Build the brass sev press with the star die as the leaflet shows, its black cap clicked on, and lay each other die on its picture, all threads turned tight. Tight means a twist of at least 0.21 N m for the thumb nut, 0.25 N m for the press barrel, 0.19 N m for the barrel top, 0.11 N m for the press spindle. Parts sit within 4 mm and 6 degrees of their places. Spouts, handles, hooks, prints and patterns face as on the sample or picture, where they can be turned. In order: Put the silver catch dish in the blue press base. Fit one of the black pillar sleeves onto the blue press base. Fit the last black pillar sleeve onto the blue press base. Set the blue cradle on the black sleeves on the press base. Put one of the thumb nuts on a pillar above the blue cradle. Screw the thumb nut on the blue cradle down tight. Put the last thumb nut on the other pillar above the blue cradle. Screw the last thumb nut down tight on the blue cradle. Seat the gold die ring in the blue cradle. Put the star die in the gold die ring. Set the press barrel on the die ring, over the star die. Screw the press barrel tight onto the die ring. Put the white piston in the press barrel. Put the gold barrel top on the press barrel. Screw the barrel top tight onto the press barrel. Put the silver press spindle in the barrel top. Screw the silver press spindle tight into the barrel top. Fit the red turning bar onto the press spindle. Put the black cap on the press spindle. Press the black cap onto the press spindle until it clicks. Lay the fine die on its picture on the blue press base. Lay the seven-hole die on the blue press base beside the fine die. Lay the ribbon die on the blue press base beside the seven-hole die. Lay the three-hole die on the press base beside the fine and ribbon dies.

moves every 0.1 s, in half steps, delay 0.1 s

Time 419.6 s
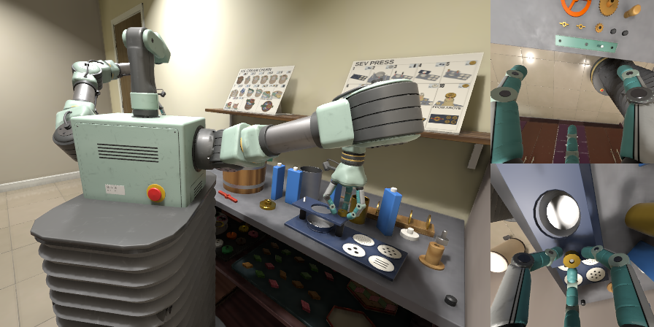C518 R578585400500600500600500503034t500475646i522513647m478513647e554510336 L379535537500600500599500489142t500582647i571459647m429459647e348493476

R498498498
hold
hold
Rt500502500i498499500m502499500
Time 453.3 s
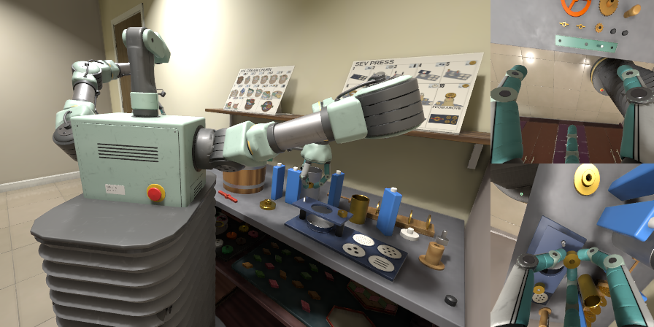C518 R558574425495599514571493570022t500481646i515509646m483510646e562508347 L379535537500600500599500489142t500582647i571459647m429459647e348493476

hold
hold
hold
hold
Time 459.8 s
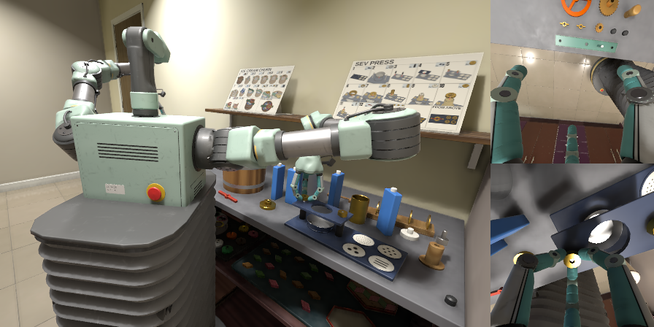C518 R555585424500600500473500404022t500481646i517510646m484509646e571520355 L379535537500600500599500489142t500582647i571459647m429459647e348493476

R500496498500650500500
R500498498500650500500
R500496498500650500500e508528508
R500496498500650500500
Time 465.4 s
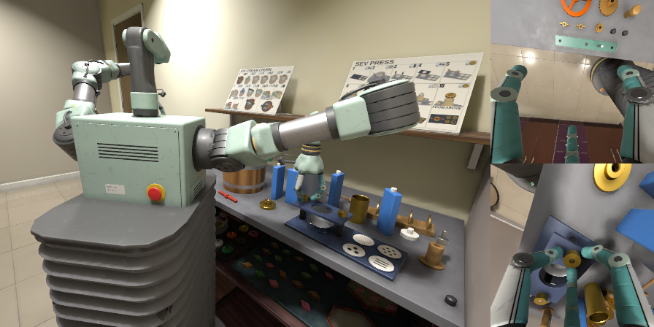C518 R555585424500600500564500577035t500475647i522512647m478512647e568508357 L379535537500600500599500489142t500582647i571459647m429459647e348493476

R500496498500482500500
hold
hold
hold
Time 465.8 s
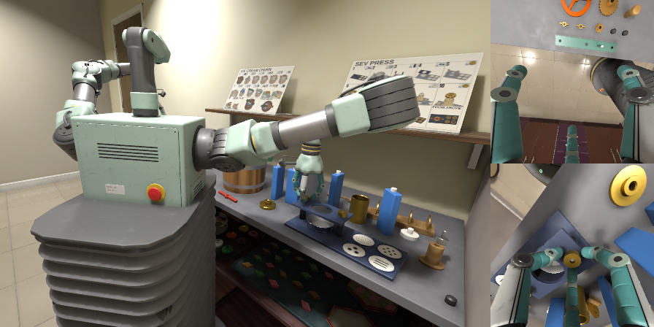C518 R555585424500600500546500589035t500475647i522512647m478512647e568507357 L379535537500600500599500489142t500582647i571459647m429459647e348493476

Rt500505500i495497500m505497500
hold
Rt500505500m505497500
Rt500505500i495497500m505497500
Rt500501500i499500500m505497500
Rt500503499i495497498m505498498
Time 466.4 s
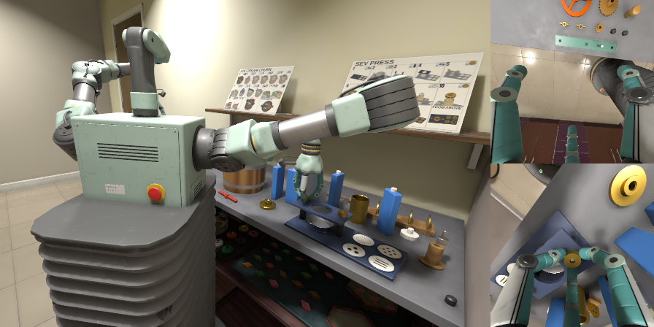C518 R555584424500600500546500589024t500480647i518510648m483510648e568507357 L379535537500600500599500489142t500582647i571459647m429459647e348493476

Rt500507497i490494495m510495495
Rt500510495i487493493m512493492
R498498498500516500500i487493493m512493493
R498498498502544500500
R498498498502580500500e506518499
R498496498500612500500
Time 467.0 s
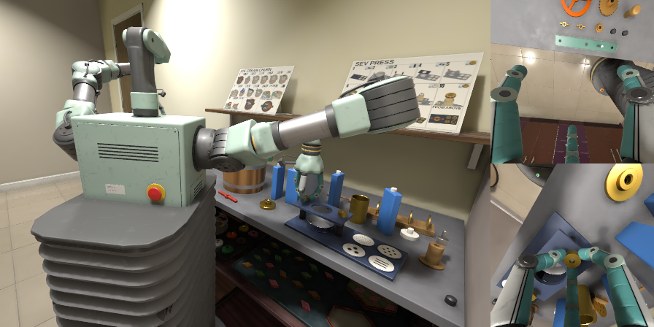C518 R555585424500600500559500581022t500481646i517509646m484509646e568507357 L379535537500600500599500489142t500582647i571459647m429459647e348493476

R498496498500632500500m512493493
R498496498500642500500t500510496i487493493m513492493e511524502
R498498498500646500500i486493493
R498496498500648500500
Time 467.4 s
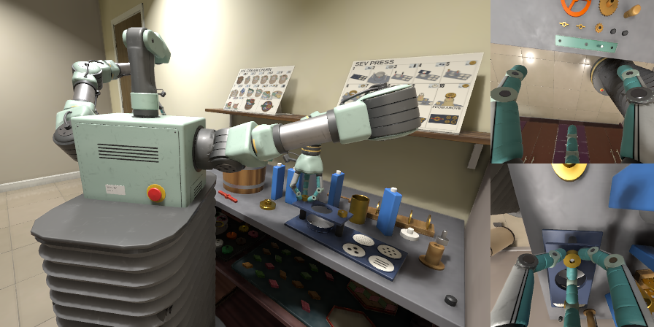C518 R555585424500600500599500517022t500481646i517509646m484509646e569510356 L379535537500600500599500489142t500582647i571459647m429459647e348493476

R498496498500648500500e511526502
R498496498500646500500
R498498498500646500500
R500498498500646498500e509524502
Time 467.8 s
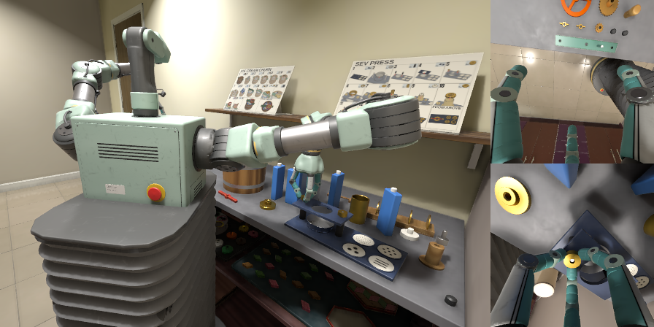C518 R555585424499600500576500435022t500481646i516510646m484509646e570515356 L379535537500600500599500489142t500582647i571459647m429459647e348493476

R500496498500648498500
R500496498500648500500
R500496498500648500500e509528502
R500498498500646500500
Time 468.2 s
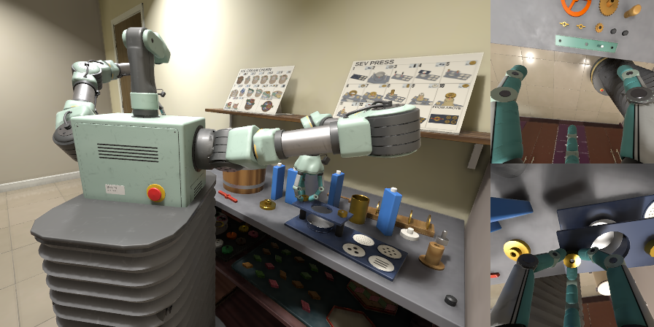C518 R555585424500600500499500400022t500481646i516510646m484509646e571518355 L379536537500600500599500489142t500582647i571459647m429459647e348493476

R500498498500646500500
R500498498500646500500
R498496498500646500500e508524507
R498496498498648500500i487491493
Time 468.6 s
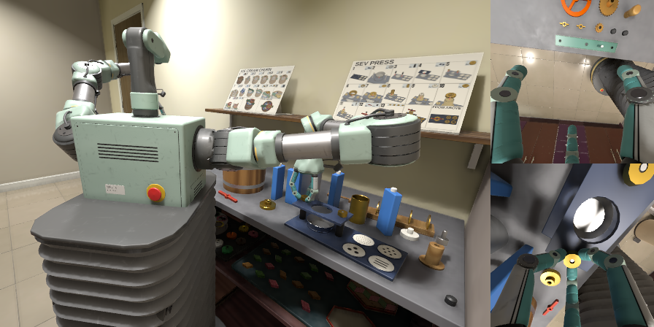C518 R555585424500600500423500437022t500481646i516510646m483509646e572523355 L379535537500600500599500489142t500582647i571459647m429459647e348493476

R500498498498648500500e510532510
R500498498500648500500
R500496498500646498500
R500496498500646498500
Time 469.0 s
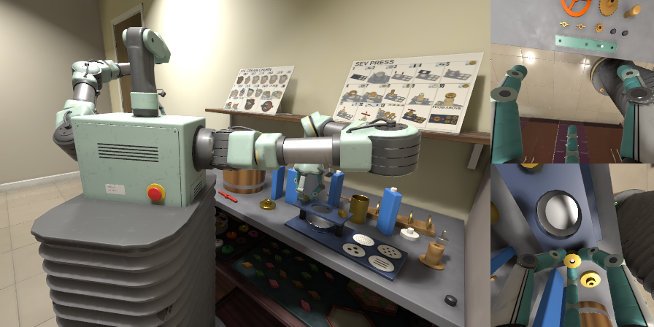C518 R555585424500600500402500519022t500481646i517509646m484509646e573527356 L379535537500600500599500489142t500582647i571459647m429459647e348493476

R498498498500646500500e508528508
R500498498500646500500
R498496498500636500500
R500496498500618500500
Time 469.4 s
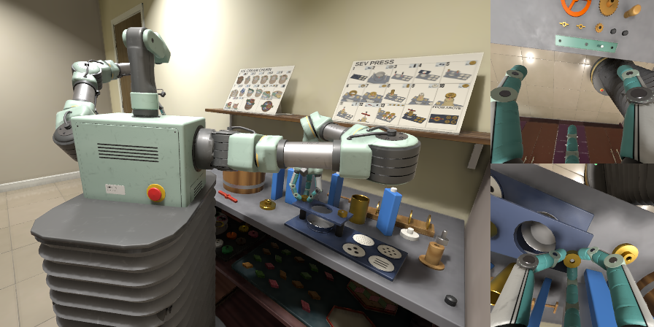C518 R555585424500600500451500587022t500481646i517509646m484509646e574532356 L379535537500600500599500489142t500582647i571459647m429459647e348493476

R498496498500586500500
R497496497500548500500
hold
hold
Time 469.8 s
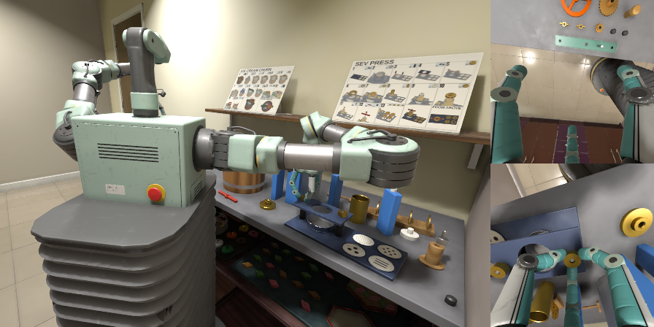C518 R555585424500600500497500600022t500481646i517509646m484509646e574534357 L379535537500600500599500489142t500582647i571459647m429459647e348493476

hold
Rt500508497i489495495m510493495
R500498498t500503499i496498499m503498499
Rt500499500i501500500m499500500
Rt500498500i502501500m498501500
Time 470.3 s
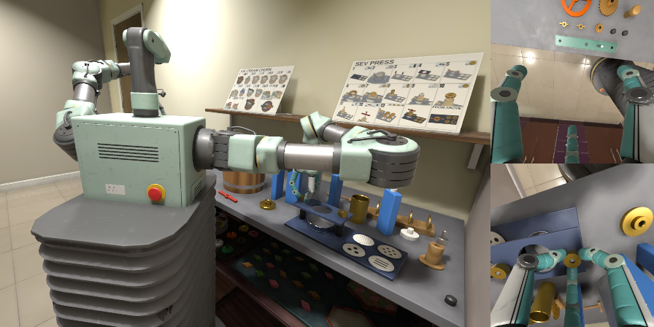C518 R555585424500600500497500600023t500481646i517510647m483510647e574534357 L379535537500600500599500489142t500582647i571459647m429459647e348493476

Rt500497500i503501500m497502500
Rt500496500i503502500m497502500
Ri503501500
Ri502501500m497502500
Rt500499500
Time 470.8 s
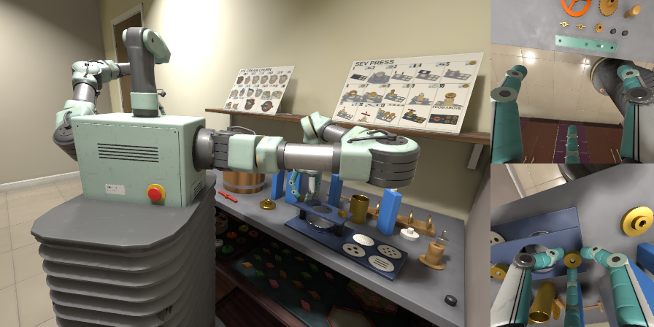C518 R555585424500600500497500600032t500476647i521512647m480512647e574534357 L379535537500600500599500489142t500582647i571459647m429459647e348493476

Rt500499500i501501500
R498496498500496500500
R498496498500470500500e503500503
R498496498500440500500
R498498498502402500500
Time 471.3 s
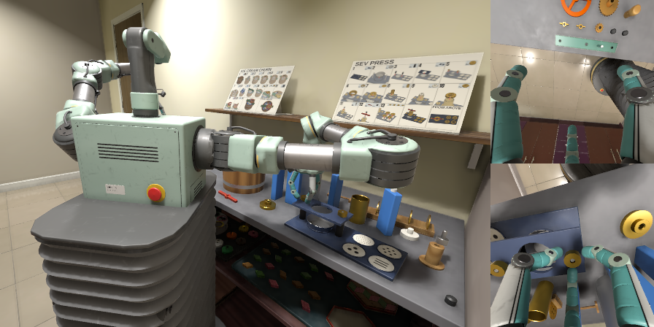C518 R555585424500600500489500599035t500475647i522512647m478513647e574534357 L379535537500600500599500489142t500582647i571459647m429459647e348493476

R498498498500376500500e500482498
R497498497500360500500
R498496498500354500500
R498496498500354500500e498476500
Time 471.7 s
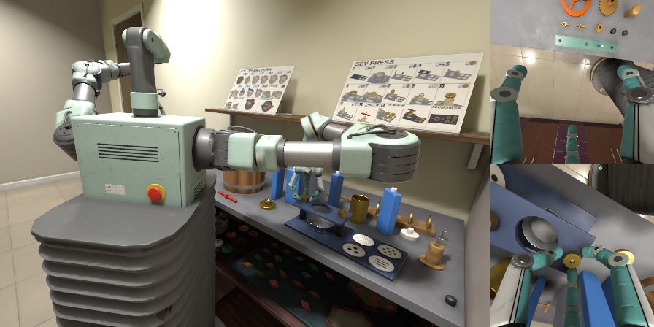C518 R555585424500600500425500567035t500475647i523513647m478513647e574531356 L379536537500600500599500489142t500582647i571459647m429459647e348493476

R498496498500354500500
R498498498500354500500
R500498498500352500500e498478500
R500498498502352500500
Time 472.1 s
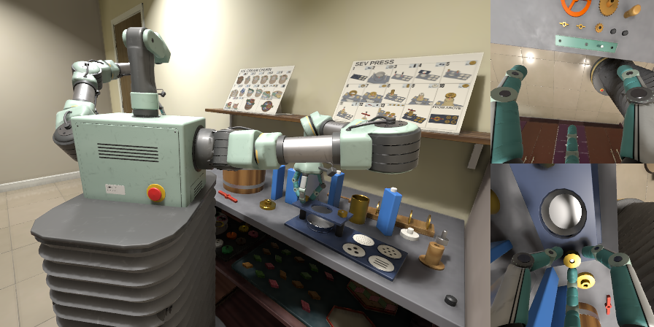C518 R555585424500600500401500486035t500475647i523513647m478513647e573526356 L379535537500600500599500489142t500582647i571459647m429459647e348493476

R500496498502354500500
R497496497500354500500e497478503
R498496498500354500500
R498498498500352500500
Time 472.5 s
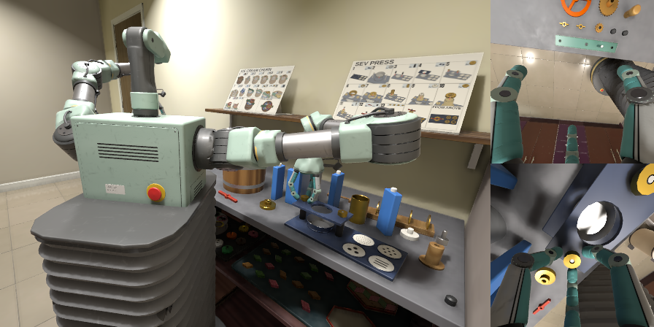C518 R555585424500600500448500415035t500475647i523513647m478513647e572522355 L379535537500600500599500489142t500582647i571459647m429459647e348493476

R500498498500354500500e497478505
R500498498500354500500
R498496498500354500500
R498498498500352500500e497480505
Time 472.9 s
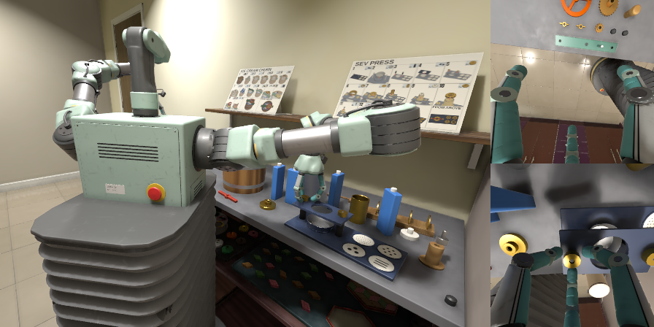C518 R555585424500600500532500405035t500475647i523513647m478513647e571518356 L379535537500600500599500489142t500582647i571459647m429459647e348493476

R498496498500352500500
R498498498500352500500
R500496498500354502500e495480505
R500498498500354502500
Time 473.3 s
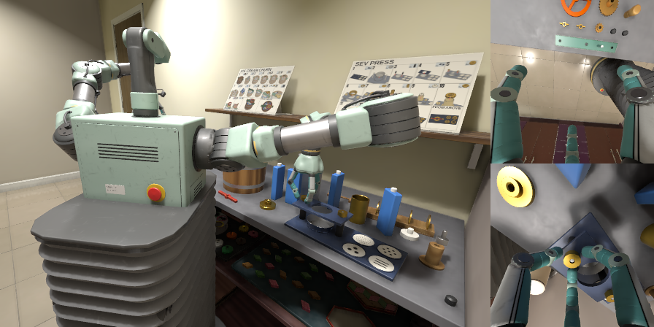C518 R555585424500600499593499464035t500475647i523513647m478513647e570514356 L379535537500600500599500489142t500582647i571459647m429459647e348493476

R500498498500354500500
R498498498500354500500e497478505
R498496498502356500500
R498496498500372500500
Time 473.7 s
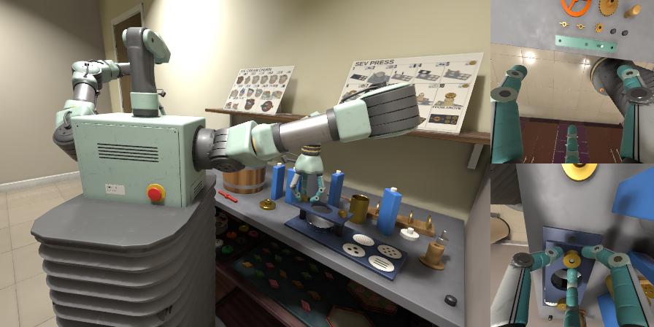C518 R555585424500600500587500549035t500475647i523513647m478513647e569510357 L379535537500600500599500489142t500582647i571459647m429459647e348493476

R497498497500396500500
R497498497500434500500e500496508
R500498498
hold
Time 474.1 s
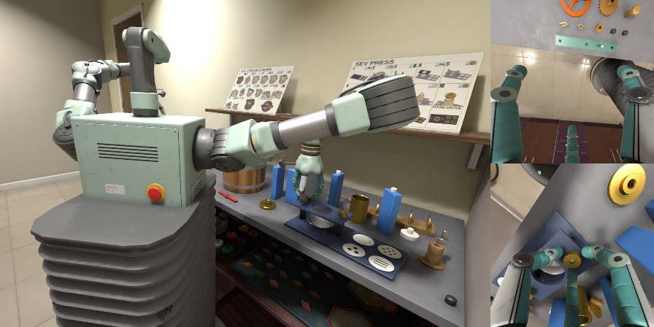C518 R555585424500600500549500587035t500475647i523513647m478513647e568507357 L379535537500600500599500489142t500582647i571459647m429459647e348493476

hold
hold
Rt500504500i495498500m504497500
Rt500505500i495497500m505497500
Rt500505500i495497500m505497500
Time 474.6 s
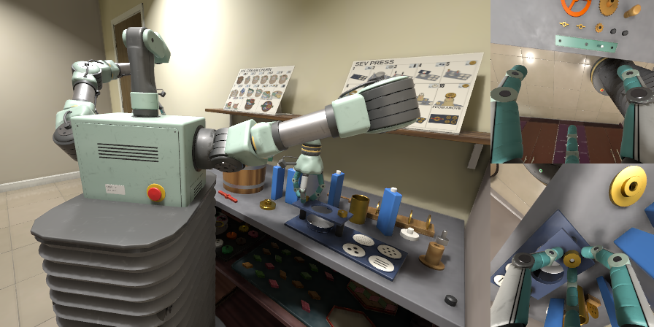C518 R555585424500600500546500589032t500477647i521512647m479512647e568507357 L379535537500600500599500489142t500582647i571459647m429459647e348493476

Rt500505500i494497500m505497500
Rt500501500i494497500m505497500
Rt500501500i497498499m502499499
Rt500506497i492496495m507496496
Rt500510495i488493492m512493493
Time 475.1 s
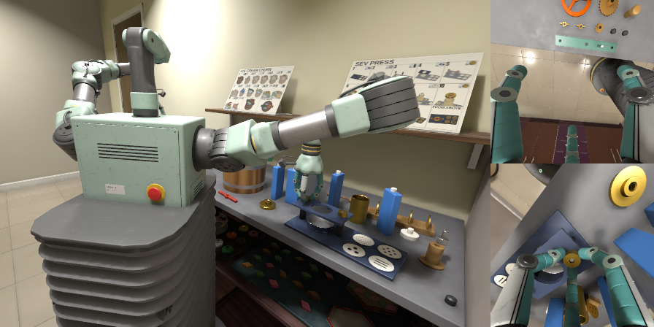C518 R555585424500600500546500589024t500479647i517510648m483510648e568507357 L379535537500600500599500489142t500582647i571459647m429459647e348493476

R498498498500504500500t500512494i485491491m515492492
R498496498500528500500t500511495
R498496498500560500500i486492493m513492493
R498496498500598500500e508516500
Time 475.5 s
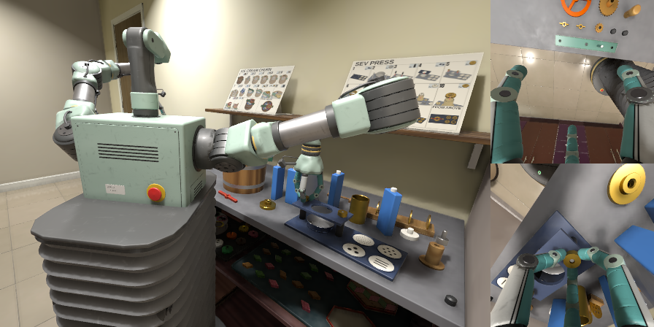C518 R555585424500600500553500585022t500481646i517509647m484510646e568507357 L379535537500600500599500489142t500582647i571459647m429459647e348493476

R498496498500624500500
R498496498500640500500
R498496498500646500500t500509496i488493494m511493494e508524500
R498496498500648500500t500508497i489494495m510493495
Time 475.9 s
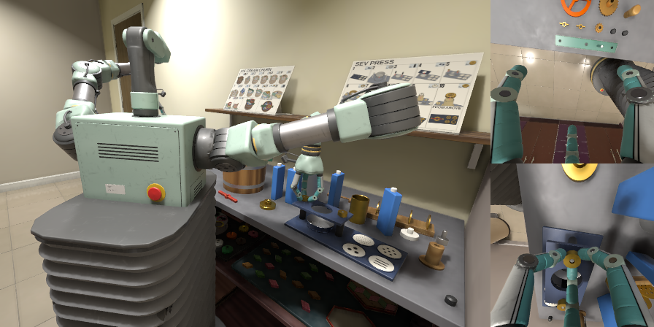C518 R555585424500600500596500529022t500481646i517509647m484509646e569510357 L379535537500600500599500489142t500582647i571459647m429459647e348493476

R498496498500648498500t500509496i488493494m511493494
R498496498500648498500t500510496i486493493m513492493e511526502
R498496498500646500500i486492493m513491493
R500496498500646500500
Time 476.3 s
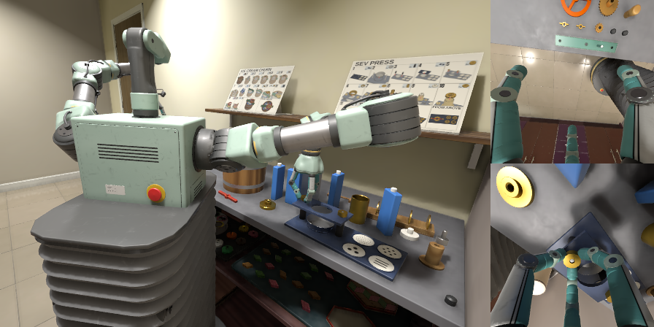C518 R555585424500600500583500444022t500481646i517509647m484509647e570513356 L379535537500600500599500489142t500582647i571459647m429459647e348493476

R500496498500646500500e509526502
R498496498500648498500
R498496498500648498500
R498496498500648500500e509526502
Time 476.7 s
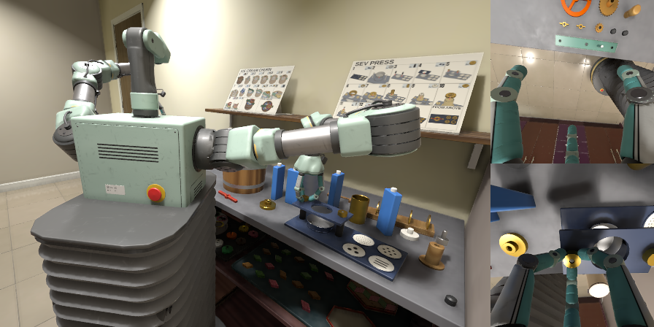C518 R555585424500600500521500402022t500481646i516509647m484509647e571518356 L379535537500600500599500489142t500582647i571459647m429459647e348493476

R500496498500646500500
R500496498500646500500
R500496498500646498500e509528504
R498496498500648498500
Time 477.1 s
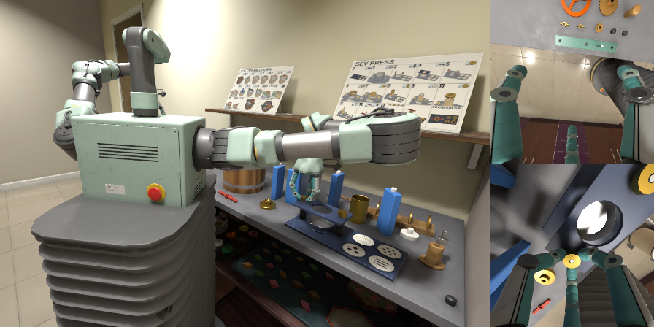C518 R555585424499600500430500428022t500481646i516509647m483509647e572522355 L379535537500600500599500489142t500582647i571459647m429459647e348493476

R500496498500648500500
R500496498500648500500
R500496498500646500500e508528507
R500496498500646500500
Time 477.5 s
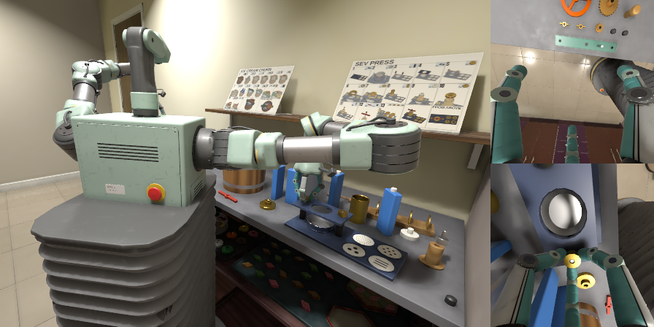C518 R555585424500600500400500508022t500481646i516509647m483509647e573526355 L379535537500600500599500489142t500582647i571459647m429459647e348493476

R500496498500646500500
R500496498500648500500
R500496498500644500500e507526511
R498496498500628500500
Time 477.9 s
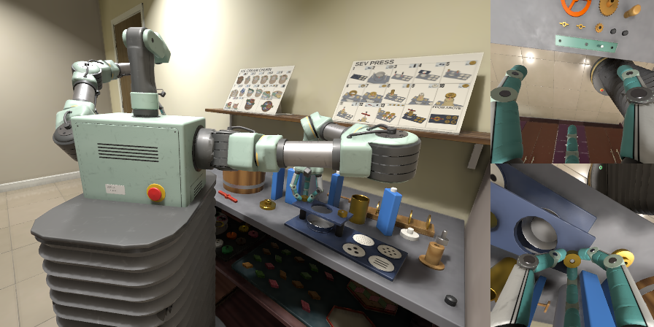C518 R555585424500600500442500581022t500481646i517509647m484509647e573531356 L379535537500600500599500489142t500582647i571459647m429459647e348493476

R500496498500604500500
R500496498500566500500
hold
hold
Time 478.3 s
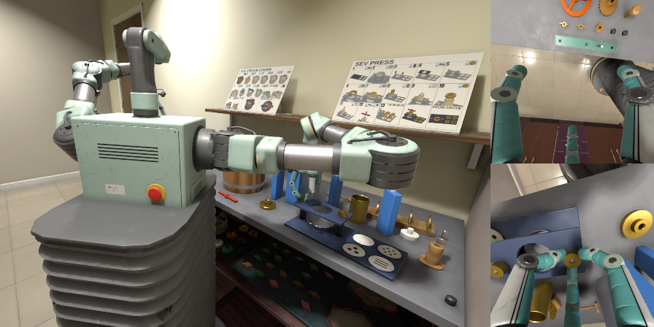C518 R555585424500600500496500600022t500481646i517509647m484509647e574534356 L379535537500600500599500489142t500582647i571459647m429459647e348493476

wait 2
Rt500505498i493496497m507496497
R500498498t500499500i499500500m500500501
Rt500498500i501501500m499501500
Rt500497500i502501500m498501500
Rt500497499i503502499m497502499
Rt500496500i504503500m495502500
Ri503502500m496502500
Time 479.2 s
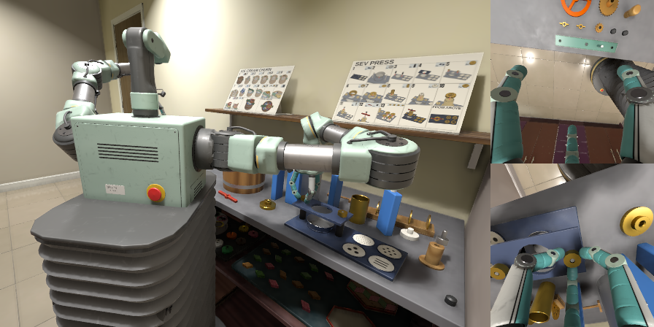C518 R555585424500600500497500600028t500477646i519511647m482511647e574534356 L379535537500600500599500489142t500582647i571459647m429459647e348493476

Ri502501500
R498496498500484500500
R498496498500456500500
R498496498500420500500
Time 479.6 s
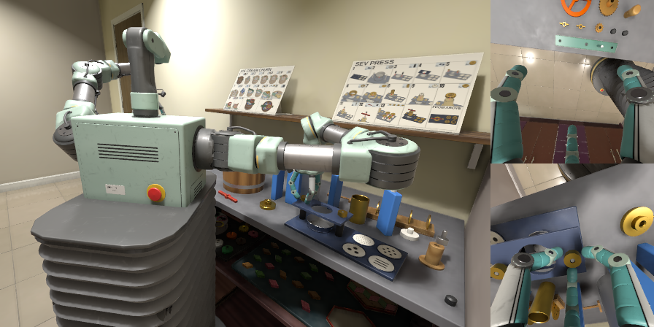C518 R555585424500600500495500600035t500475647i522513647m478512647e574534356 L379535537500600500599500489142t500582647i571459647m429459647e348493476

R497496497500388500500e498482502
R497496497500368500500
R498496498500358500500
R498498498500354500500e499478504
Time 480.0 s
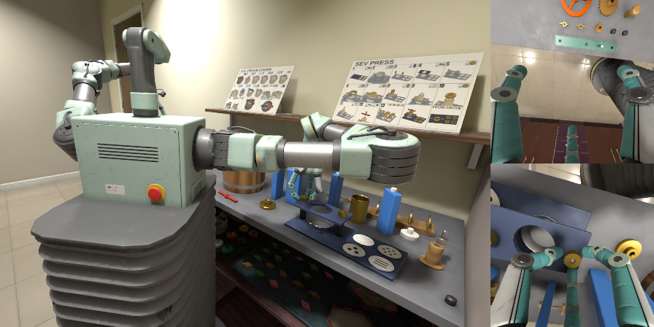C518 R555585424500600500441500581035t500475647i522513647m478513647e574531356 L379535537500600500599500489142t500582647i571459647m429459647e348493476

R498498498500354500500
R498498498502354500500
R498498498502354500500e496478501
R498498498502352500500
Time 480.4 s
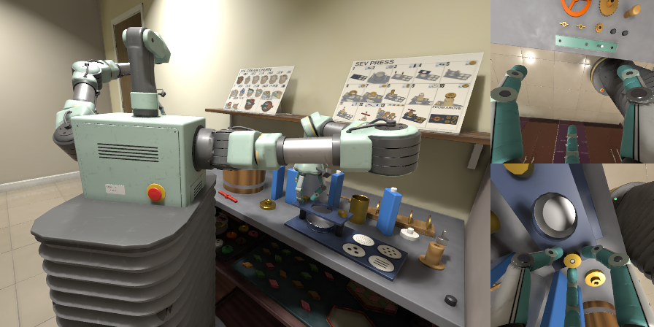C518 R555585424500600500400500508035t500475647i522513647m478513647e573527356 L379535537500600500599500489142t500582647i571459647m429459647e348493476

R498496498500352500500
R500496498500354500500e497478507
R500496498500354500500
R500498498500354500500
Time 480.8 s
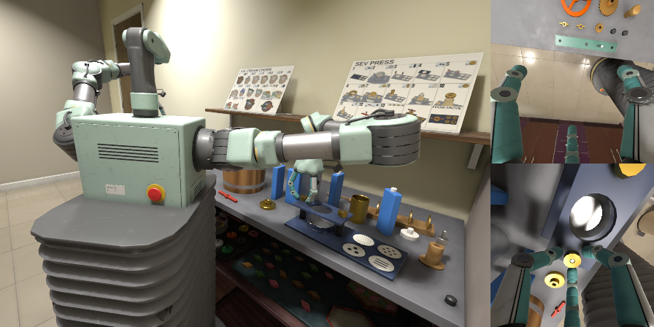C518 R555585424500600500431500428035t500475647i522512647m478513647e572522356 L379535537500600500599500489142t500582647i571459647m429459647e348493476

R497498497502354500500e495478503
R498498498502354500500
R497496497500354500500
R500496498500352500500e497480507
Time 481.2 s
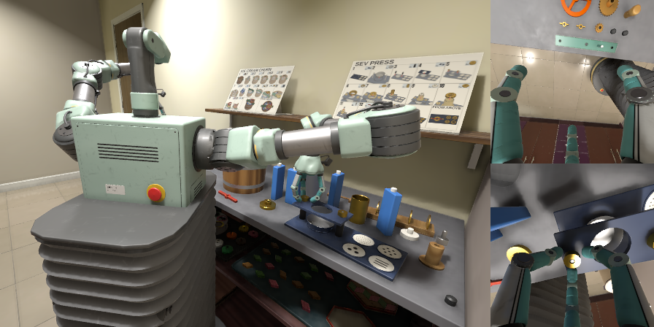C518 R555585424500600500510500401035t500475647i522512647m478513647e571518356 L379535537500600500599500489142t500582647i571459647m429459647e348493476

R500496498500352500500
R498498498500354500500
R498498498500354500500e497480505
R498498498500354500500
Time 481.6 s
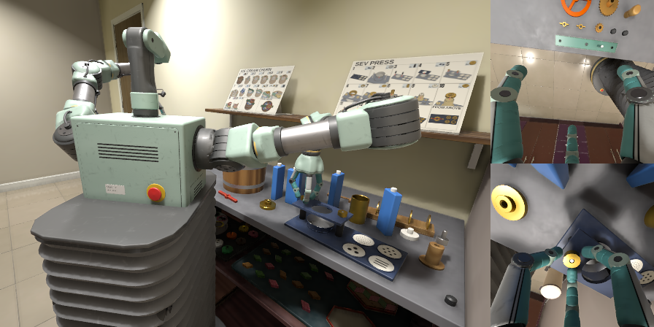C518 R555585424500600500583500444035t500475647i522512647m478513647e570514356 L379535537500600500599500489142t500582647i571459647m429459647e348493476

R500498498500352500500
R500498498500354500500e495478507
R498496498500354502500
R498496498500364502500
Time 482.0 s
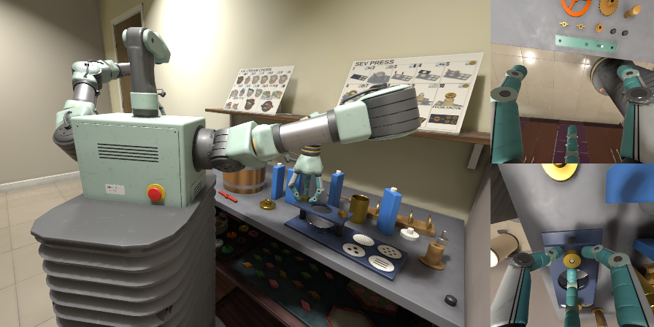C518 R555585424500600499596500528035t500475647i522512647m478513647e569510357 L379535537500600500599500489142t500582647i571459647m429459647e348493476

R500496498500382500500e497488505
R500498498500414500500
hold
R498498498500482500500
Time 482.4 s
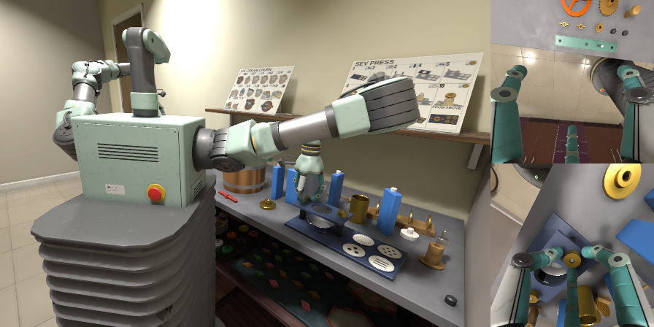C518 R555585424500600500553500585035t500475647i522512647m478513647e568507357 L379536537500600500599500489142t500582647i571459647m429459647e348493476

hold
hold
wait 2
Rt500505500i495497500m505497500
hold
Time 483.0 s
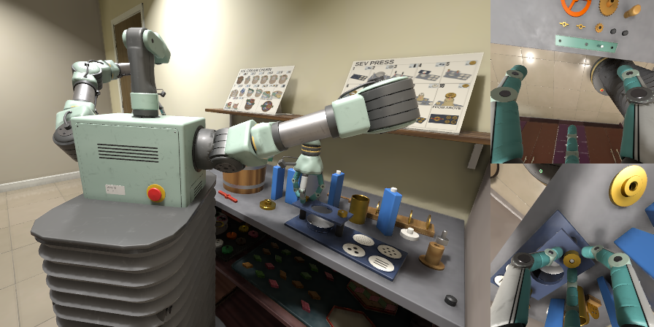C518 R555585424500600500546500589035t500475647i522512647m478513647e568507357 L379535537500600500599500489142t500582647i571459647m429459647e348493476

Rt500505500i495497500m505497500
Rt500505500i494497500m505497500
Rt500501500i494497500m501499500
Rt500503499i496498498m505497498
